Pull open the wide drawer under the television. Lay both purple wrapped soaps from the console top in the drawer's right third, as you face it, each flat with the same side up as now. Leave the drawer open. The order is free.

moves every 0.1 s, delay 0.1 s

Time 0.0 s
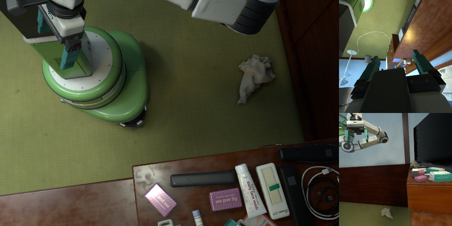C577 R435675324461589474555499416094e539651337

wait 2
R502503498502499500500
R506507494505498501500e508504504
R511512490508498503500e514508508
R515516487511497504500e520512511
R520520484514495506500e523516514
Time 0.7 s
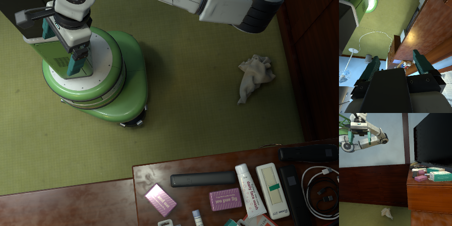C577 R438679321460589481557508418094e542653339

R524523481517493508500e527518518
R529525478518491511500e531521523
R533526474519489515500e533522528
R539527472518486518500e535525534
R546528469517483521500e535527538
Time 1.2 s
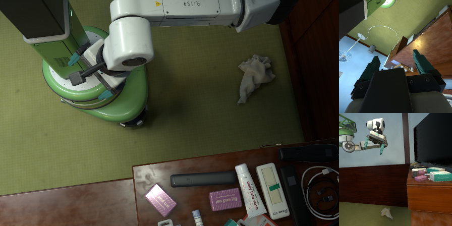C577 R453692309443582501563544436094e557662349

R553529467516480523500e532530542
R561531464513476525500e531532548
R569534464510472525500e528531552
R579538466508469525500e524531555
R589540470506466524500e518532555
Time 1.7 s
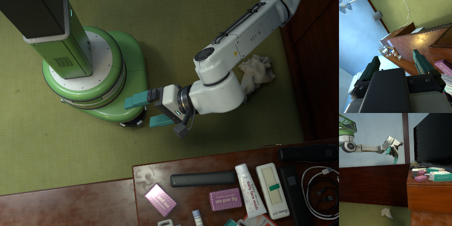C577 R484709291415551487553582476094e573678372

R597546477504464521500e513533557
R602552486503462518500e508532557
R603556497502461515500e504529556
R603560508503462512500e499527554
R599562519504463509500e495525550
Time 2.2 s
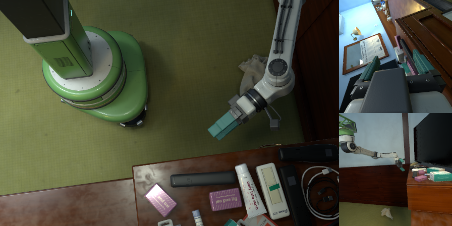C577 R542738285433523430522597511094e579698407

R591562529504465507500e492524545
R580560536505468505500e491521541
R569556539506472503500e490518535
R556550539506476502500e490515529
R544543536505480502500e490512523
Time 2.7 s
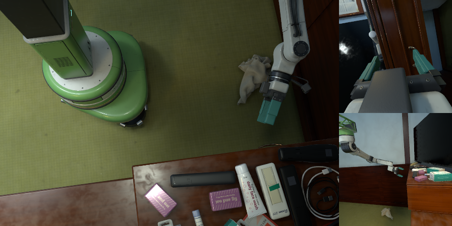C577 R580766301473525407504597525094e575708424

R533534531505484502500
R523524523504489501500
R513514514502494500500
R505506506
R501501501501499500500
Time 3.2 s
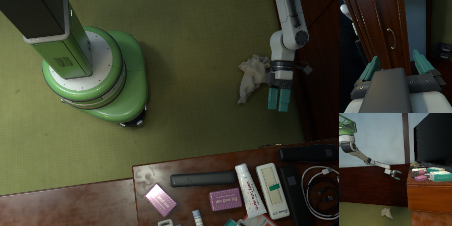C577 R593780313493531405496595531094e571713433

hold
hold
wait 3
R499499500
hold
hold
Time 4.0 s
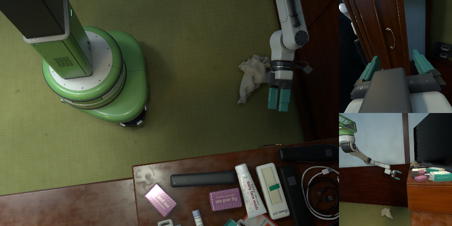C577 R593780313494531405496595532094e571712433

hold
R498502491500500500460
R497505481500500500460
R495508472500500500460
R495510469
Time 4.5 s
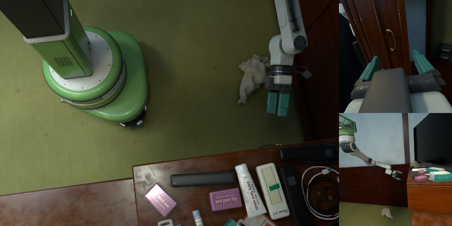C577 R592781308493531405496595532093e571714430

R494511466500500500460
R494511466500500500460
R495510468500500500461
R496508471
R496507476
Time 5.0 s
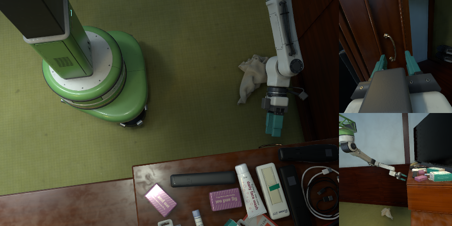C577 R589787291493531405496595532048e569719413

R497506481
R499505483
R499505485
R499503491
R499501497
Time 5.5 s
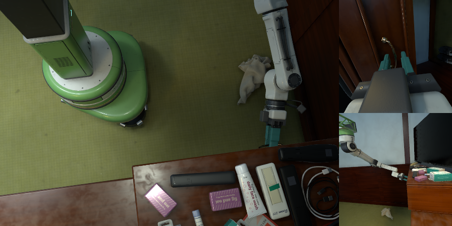C577 R588790281493531405496595532032e566722402

hold
R500499500500500500468
hold
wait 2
R500500500
hold
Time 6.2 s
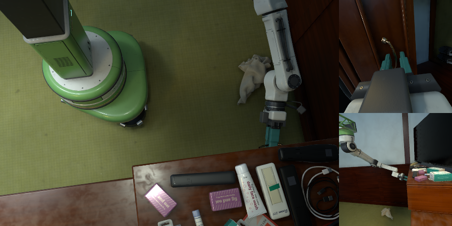C577 R588790281493531405496595532017e566722401

hold
hold
R499500502
R498500509
R497500520
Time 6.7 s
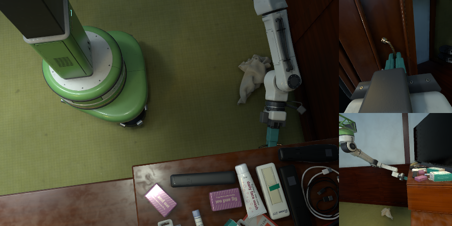C577 R588790281493531405497595532008e566722401

R495500534
R493500544
R493500550
R492500553
R492500554
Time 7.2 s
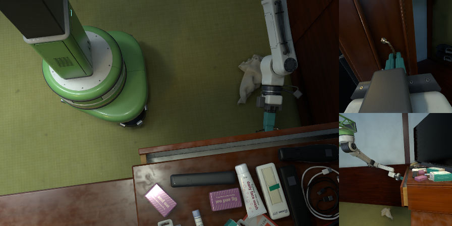C577 R586790297494531405498595532008e567722419

R492500554
R493500553500500503500
R493500553
R493500553
R493500553
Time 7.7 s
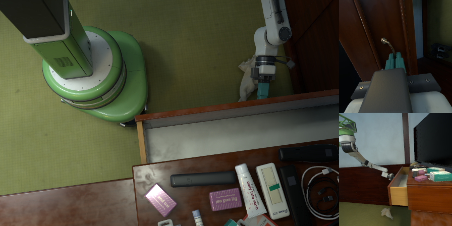C577 R583790324494531405498595531008e563720444

R493500553
R493500553e484489538
R493500552e484488535
R494500548
R495500539
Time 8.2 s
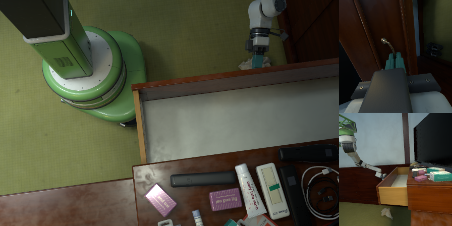C577 R579790350494531405498595531008e554717464

R496500529
R498500516
hold
hold
R500500502500500503522
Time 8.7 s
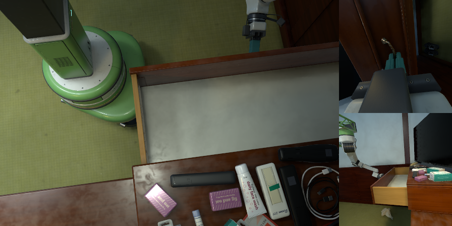C577 R577790362494531405498595531008e549715472

hold
hold
hold
hold
R500499500
R500498502
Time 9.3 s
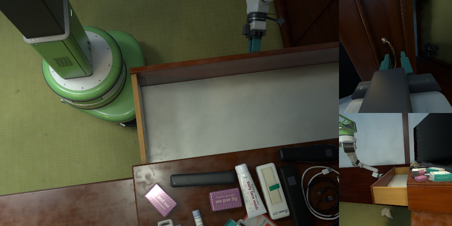C577 R577790363494531405496595531030e549714472

R500495510501499500500
R501488518502499501500
R501474519505496503500
R499460514509493506500
R497453508512490508500
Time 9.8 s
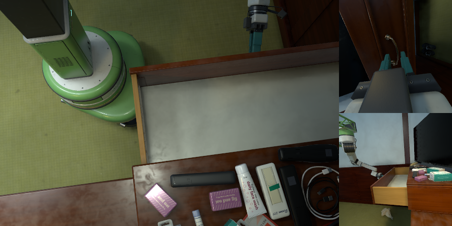C577 R578785369495534406493594534030e549707477

R496450502513489509500
R495451498513489509500
R494452495512489509500
R493455491511488509500
R491458485510487510503
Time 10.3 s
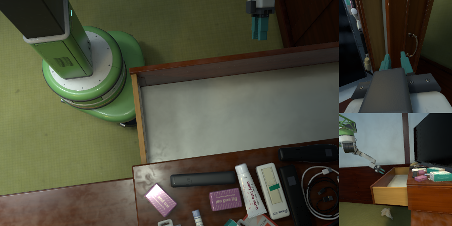C577 R576759370506554416471581551030e561666476

R488464478509486510500
R485470472507486510505
R483477464505485510500
R481482458503484510504
R480488454501484509500
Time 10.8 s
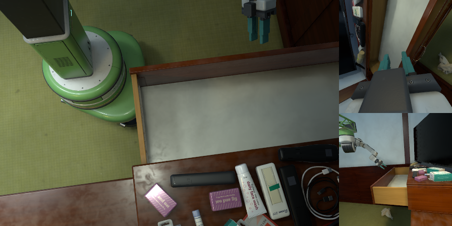C577 R568741355516569429441564549038e571641452

R478492452500484509503
R477495450500484509500
R478496449500484508503
R478496450499483508500
R476496451499483508503e511532435
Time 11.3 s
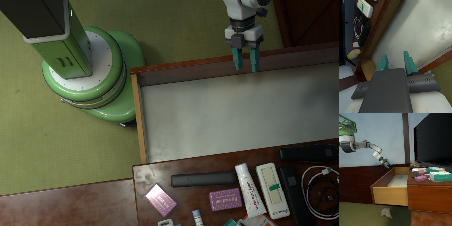C577 R558738332523572435422554531044e581653432

R474496452499483508500e505528432
R472496452499484508503e499526430
R471496454499484509500e493522433
R469496455500484509503
R466497457500484509500
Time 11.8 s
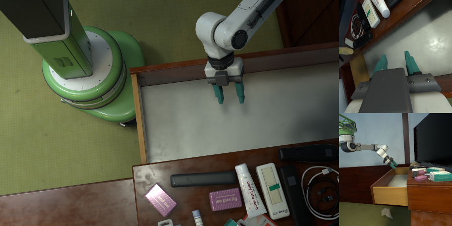C577 R543736305531576443408539502053e581670391

R465495457499484508503
R463496459499484508500e472514440
R461496461499484508503e467510442
R460496462499484508500e464509446
R459496464499484508503e463508451
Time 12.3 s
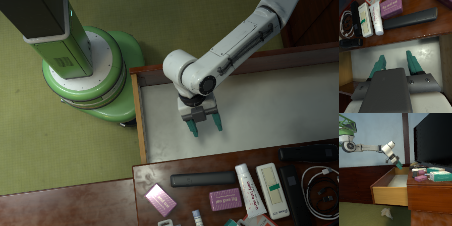C577 R525734285534580451406526477059e570676365

R458496465499484508500
R457496465499485508503
R457496465499485508500
R457496465499485508503e452502464
R457496465499485508500e451500468
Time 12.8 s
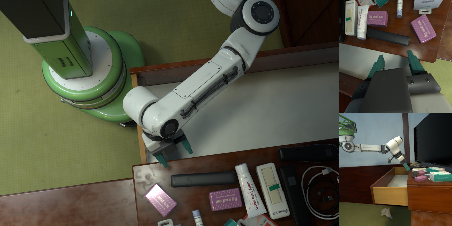C577 R503732266535585461414512450065e548681342

R459495466499485508500e452498473
R465497472499488507500e458497479
R474497479499491505500e466499485
R485498487499495503500e480500492
R493498493499498502500e492499497
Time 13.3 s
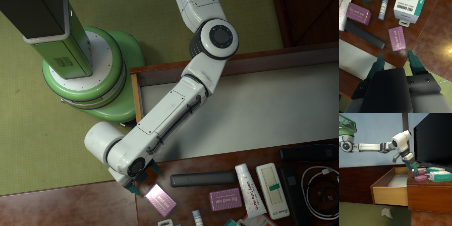C577 R484730251532589469428502431068e524680328

R498499497
hold
hold
hold
hold
hold
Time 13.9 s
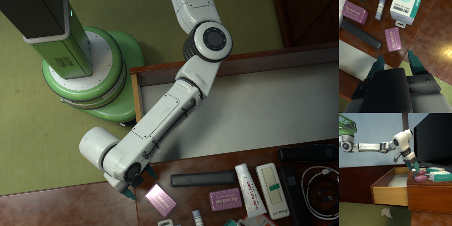C577 R482730249531590468429500429068e522680327

R500500501
hold
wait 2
R505505496
R510511491500499500500
R516519486
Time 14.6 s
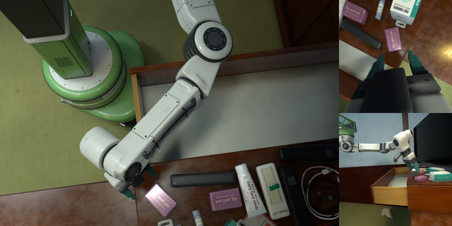C577 R484732248531590468429500429068e522681327

R518523483
R517525484
R513524487
R509521491
R507518493
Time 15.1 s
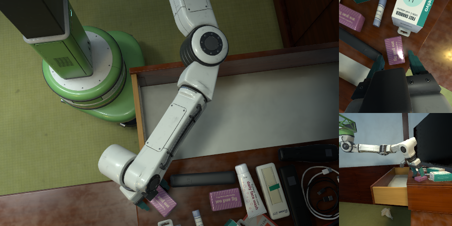C577 R491743241531590469430500429068e520686328

R505515495
R505514496
R503508497
hold
hold
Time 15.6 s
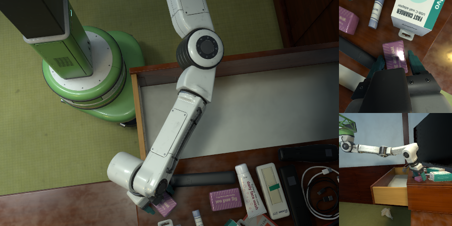C577 R494750238532590469430500429068e518689328

R500499500500500500460
R500499500500500500460
R500499500500500500460
R500500500500500500460
R500500500500500500460
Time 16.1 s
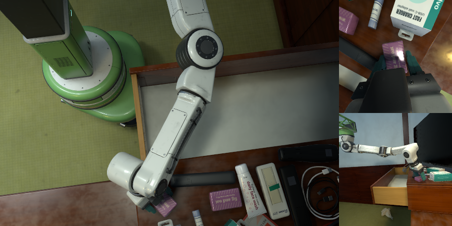C577 R494750238532590469430500429054e518689328

R500500500500500500490
R500499500500500500490
R500491500500500500490
R500481500e503487498
R500470500
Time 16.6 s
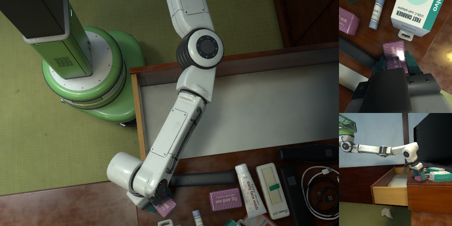C577 R494748238531590469430500429053e518689328

R500465501
R500467500
R500475500
R499486500
hold
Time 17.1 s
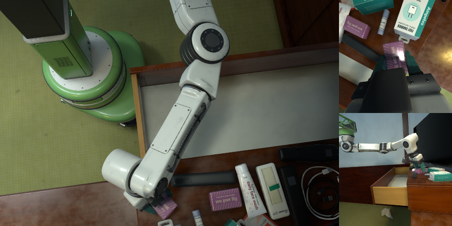C577 R494733238531590469430500429053e520681327

R500499500
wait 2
R506500509
R512500520500501500500
R521500531500502500500e541505518
R525501539500503500500e548505524
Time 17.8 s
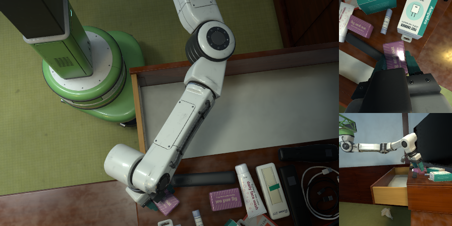C577 R496733242531589468429500429053e525681329

R528501544500503500500e550505529
R529501546501503500500
R530501546501504500500
R530501546501504500500
R529502546501503500500
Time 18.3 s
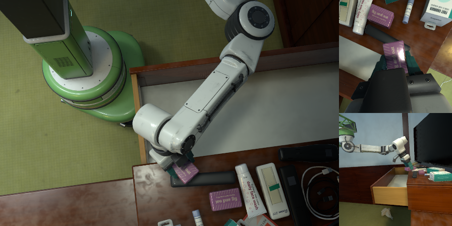C577 R512733266529589466424500435053e554685348

R529504545501503500500e535506541
R528511544501504500500e532507543
R527519541500504500500e528510544
R522531535500503500500e521517541
R517540527501503500500e513523535
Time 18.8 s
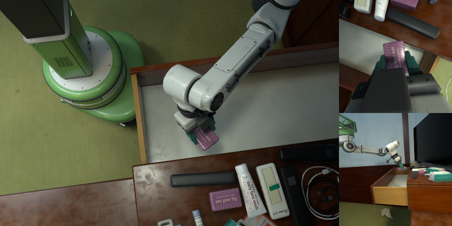C577 R525738287527589464421500439053e568689366

R511547517e505525525
R506551510500502500500e499526517
R502553504500502500500e495526511
R500553501500502500500e493526508
R500553500e491526506
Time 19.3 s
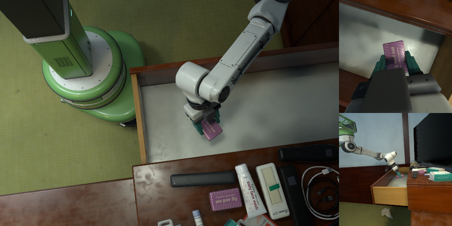C577 R531766295526590464418500443053e569705379

R500553501500501500500e490525505
R500551500500502500500e489523504
R499548500e489521503
R499538500499501500500e491517502
R499527501
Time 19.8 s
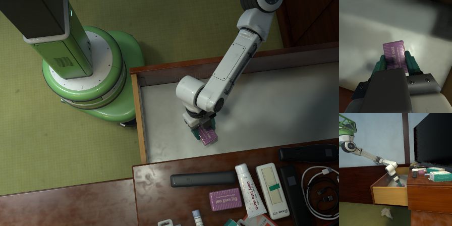C577 R531790295525590463417500445053e565715381

R500519501
R500515500
R500510500
R499506500
R500504500
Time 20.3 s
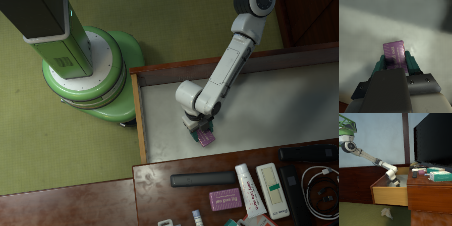C577 R531801295525589463416500445053e562720381

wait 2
R500502500500500500519
R500498500
R500490500
R500478500500501500500e508487499
R500464500e512480499
R500455500500501500500e513477499
